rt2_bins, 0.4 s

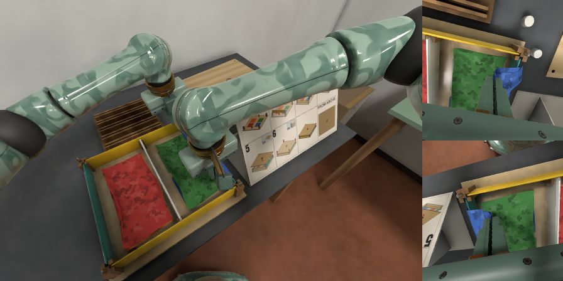R 373 -5 119, 5 -9 -99, -54 84 -10, 2. L 553 112 120, 6 -8 -100, 54 -84 10, 2. Base. Head 0 52. Camera 161 0 518, 62 0 -79, 0 -100 0

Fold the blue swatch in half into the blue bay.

0 119 143 111 121 122 127 252 119 142 111 120 124 127 255 128 128 128 128 128
